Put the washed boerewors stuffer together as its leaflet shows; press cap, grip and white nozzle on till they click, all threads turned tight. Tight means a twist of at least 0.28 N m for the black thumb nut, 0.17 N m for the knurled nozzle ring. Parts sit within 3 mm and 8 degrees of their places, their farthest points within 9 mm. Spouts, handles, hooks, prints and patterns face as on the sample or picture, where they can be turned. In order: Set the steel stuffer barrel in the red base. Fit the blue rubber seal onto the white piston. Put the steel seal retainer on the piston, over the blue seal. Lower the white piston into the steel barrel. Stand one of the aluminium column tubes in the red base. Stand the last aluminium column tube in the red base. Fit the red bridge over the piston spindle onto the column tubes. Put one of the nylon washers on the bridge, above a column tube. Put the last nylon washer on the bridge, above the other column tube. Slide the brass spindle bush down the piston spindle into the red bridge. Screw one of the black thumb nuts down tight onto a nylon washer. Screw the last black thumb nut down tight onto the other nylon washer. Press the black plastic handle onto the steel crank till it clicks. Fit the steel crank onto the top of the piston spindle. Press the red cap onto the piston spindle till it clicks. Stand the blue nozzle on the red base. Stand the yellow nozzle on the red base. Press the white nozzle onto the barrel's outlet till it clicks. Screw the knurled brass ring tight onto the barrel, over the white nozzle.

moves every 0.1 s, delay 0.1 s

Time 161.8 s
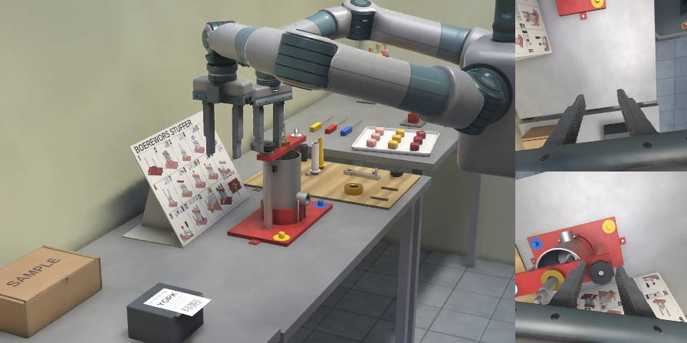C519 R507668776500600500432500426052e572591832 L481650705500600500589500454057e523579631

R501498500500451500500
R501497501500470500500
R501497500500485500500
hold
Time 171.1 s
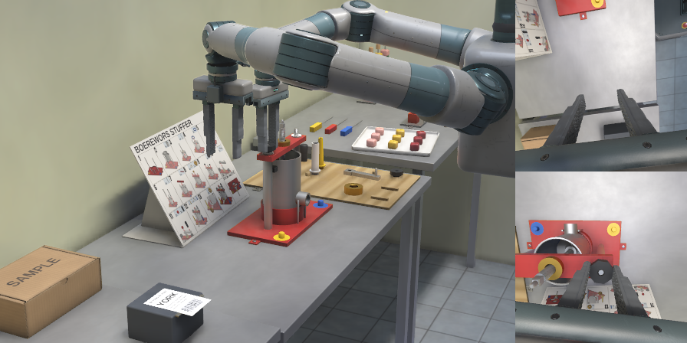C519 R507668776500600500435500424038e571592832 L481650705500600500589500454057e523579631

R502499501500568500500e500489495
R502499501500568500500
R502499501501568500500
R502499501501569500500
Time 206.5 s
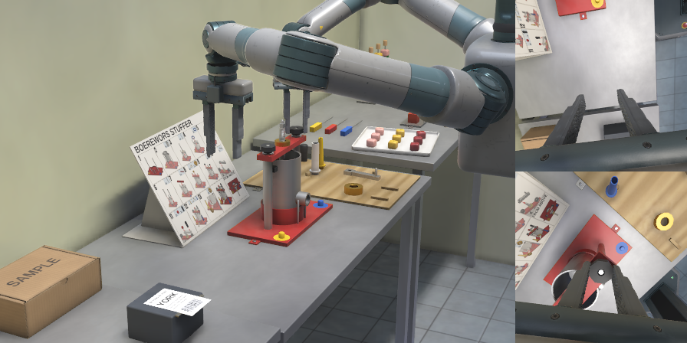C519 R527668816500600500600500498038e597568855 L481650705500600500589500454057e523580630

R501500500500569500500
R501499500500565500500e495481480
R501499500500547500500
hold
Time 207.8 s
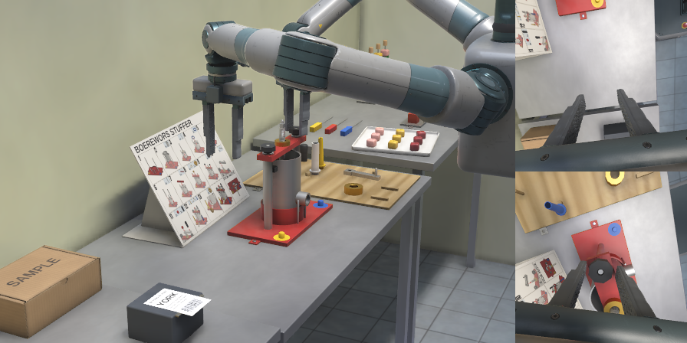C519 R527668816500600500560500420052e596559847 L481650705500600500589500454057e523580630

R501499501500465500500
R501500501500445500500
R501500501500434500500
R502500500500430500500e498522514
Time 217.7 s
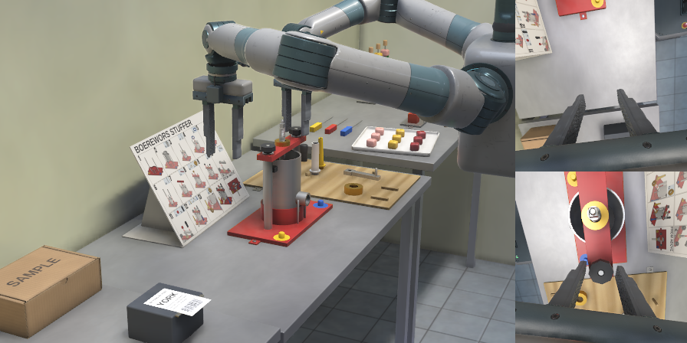C519 R527668816500600500418500558052e597584863 L481650705500600500589500454057e523580630

R501499500500428500500
R501499500500427500500
R501499501500427500500e499510502
R501499501500427500500
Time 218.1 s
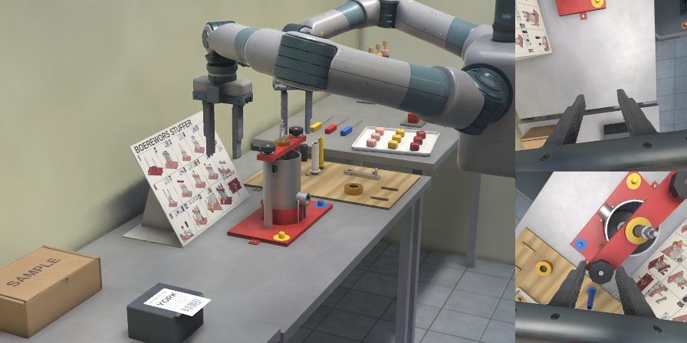C519 R527669816500600500402500479052e597588864 L481650705500600500589500454057e523580630

R502500501500427500500
R502500500500427500500
R501499500500437500500e498507500
R501499500500455500500
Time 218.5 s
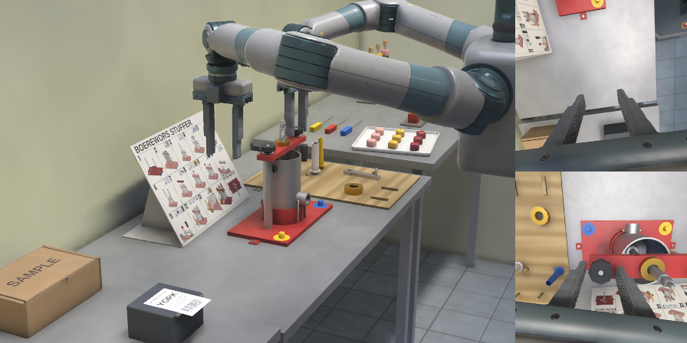C519 R527669816500600500450500413052e597591865 L481650705500600500589500454057e523580630

R501499500500474500500
R502499499500488500500
hold
hold
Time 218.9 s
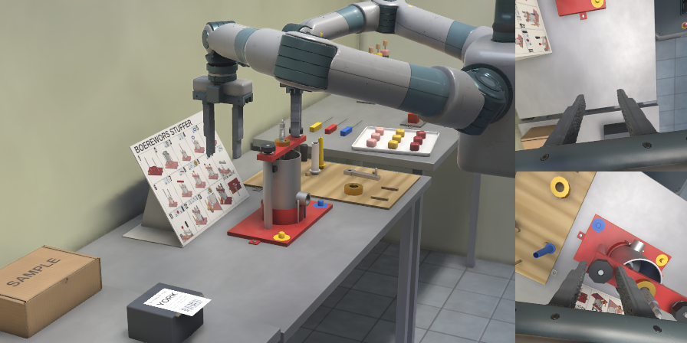C519 R527669816500600500489500401052e597592865 L481650705500600500589500454057e523580630

R501499500500499500460
R501499501500500500460
R501499501500500500460
R501499499500500500490
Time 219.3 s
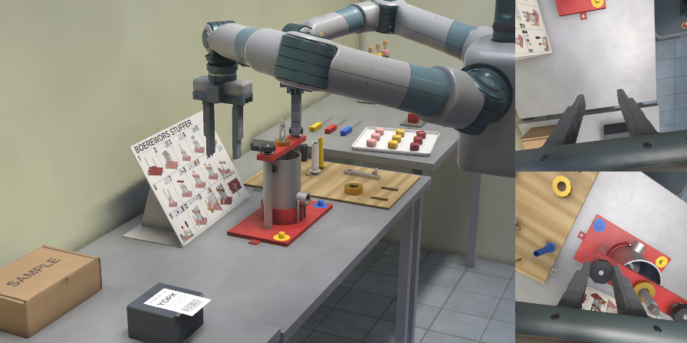C519 R527669816500600500490500401038e597592865 L481650705500600500589500454057e523580630

R501499499500500501490
R501499499500500501490
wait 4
R501499499500522501500
R501499499500543501500
R501499499500560501500
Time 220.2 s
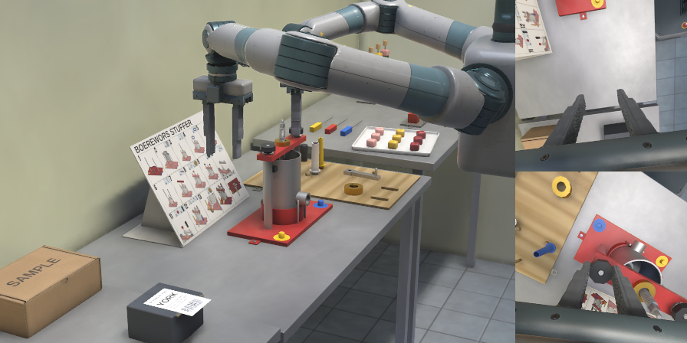C519 R527669816500600500485500401038e597592865 L481650705500600500589500454057e523580630

R501499499500566501500e499493497
R501499499500568501500
R501499499500569501500
R501499500500569501500e499492497
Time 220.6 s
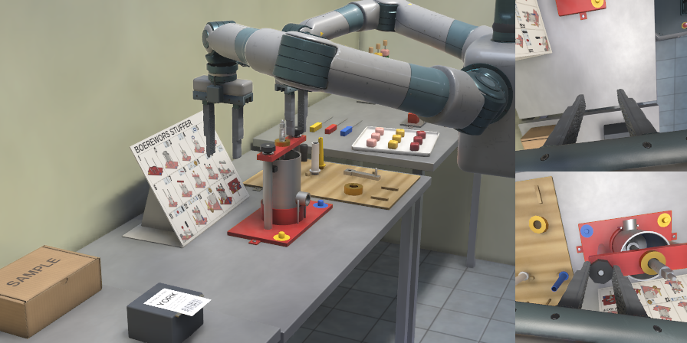C519 R527669816500600500425500434038e597590864 L481650705500600500589500454057e523580630

R501499500500569501500
R501499500501569501500
R501499500501569501500e498490495
R501499500501568500500
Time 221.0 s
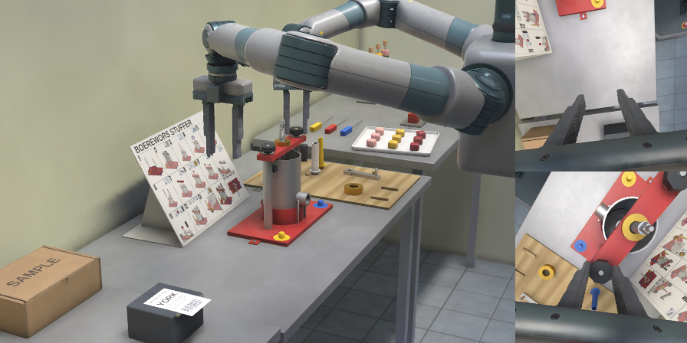C519 R527669816500600500400500507038e597587864 L481650705500600500589500454057e523580630

R501499500501568500500e498486493
R501499500501568500500
R501499500501568500500
R501499500501568500500
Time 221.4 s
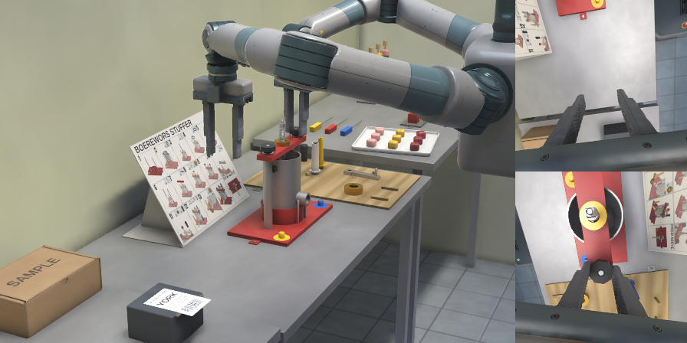C519 R527669816500600500434500575038e597583862 L481650705500600500589500454057e523580630

R501499499501568500500e497488492
R502499499501569500500
R502499499501569500500
R502499499501568499500e496486490
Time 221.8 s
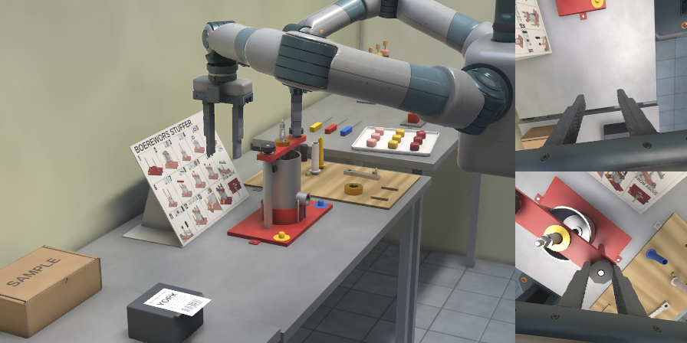C519 R527669816500600500506500600038e597579861 L481650705500600500589500454057e523580630

R502499499500568499500
R502499499500568499500
R502499499500567499500e496484487
R501499499500558499500
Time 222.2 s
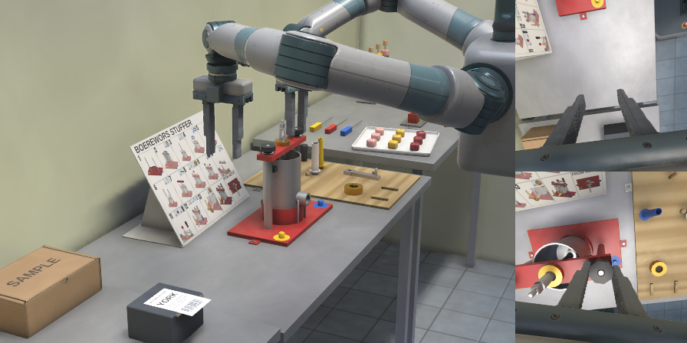C519 R527669816500600500575500567038e597574858 L481650705500600500589500454057e523580630

R501499499500549499500
R501499499500543499500
R501499499500540500500
R501499500500500500500
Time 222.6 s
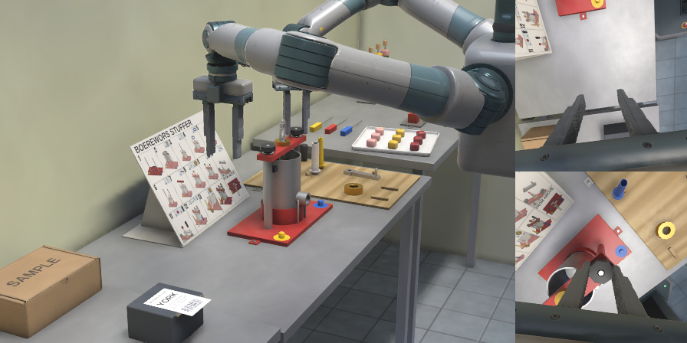C519 R527669816500600500599500515038e596569855 L481650705500600500589500454057e523580630

hold
hold
hold
hold
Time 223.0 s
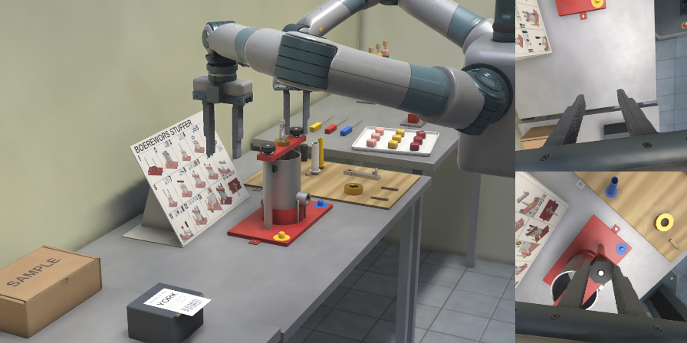C519 R527669816500600500600500509038e597569855 L481650705500600500589500454057e523580630

R501499500500494500514
hold
hold
hold
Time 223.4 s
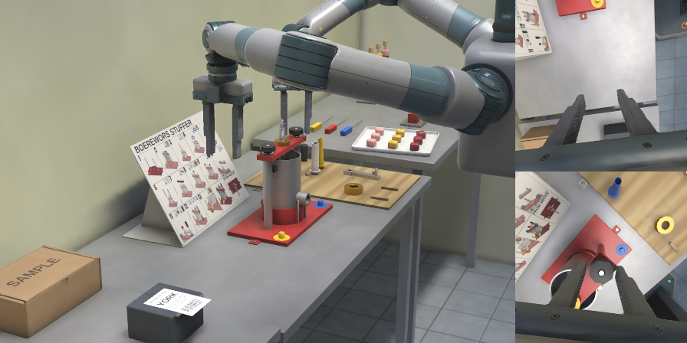C519 R527669816500600500599500513052e596569855 L481650705500600500589500454057e523580630

hold
hold
hold
R502493500499502501500
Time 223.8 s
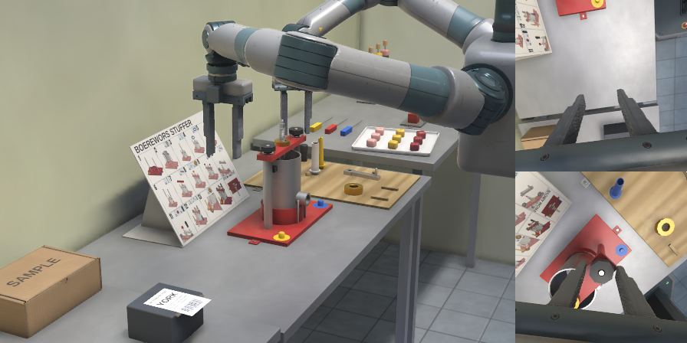C519 R527669816500600500599500516052e596570855 L481650705500600500589500454057e523580630

R502485501499504501496
R502476506498509502500
R502473513496512503500
R503480526495516504500
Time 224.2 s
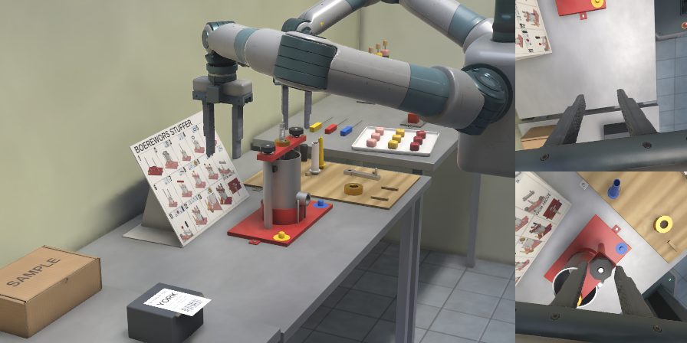C519 R527664817499600499600501510048e598568856 L481650705500600500589500454057e523580630

R505491539494518505500
R507503551494521505500e531509529
R508511560494522505500e534522536
R508516564494523505500e536530538
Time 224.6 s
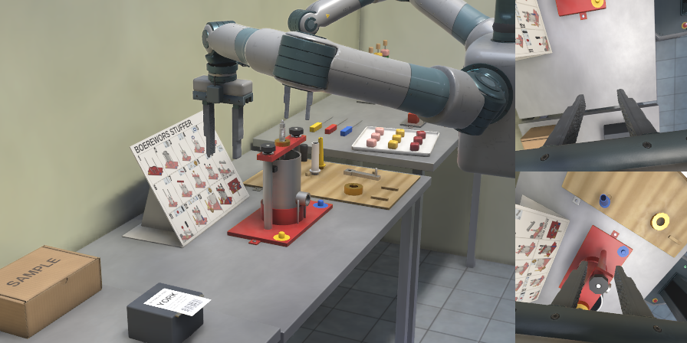C519 R528661829493599493599506488048e608568864 L481650705500600500589500454057e523580630

R508517566493524505500
R508518567493524506500
R508517568494524506500
R509518567494524506500e532530525
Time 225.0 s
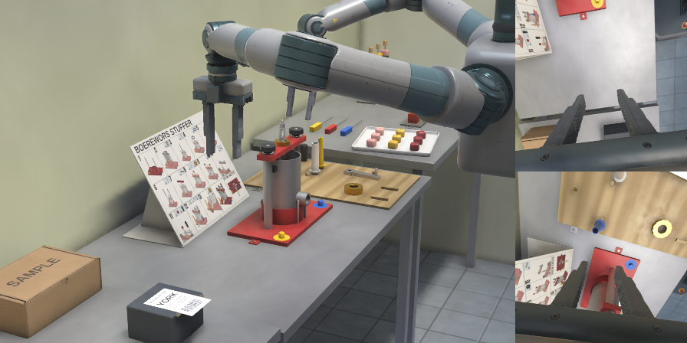C519 R531667851484598488592510461048e620577876 L481650705500600500589500454057e523580630

R508517567494524506500e531533523
R508517567494524505500e529534520
R508517568494524505500e525530516
R508517568494524506500e522526513
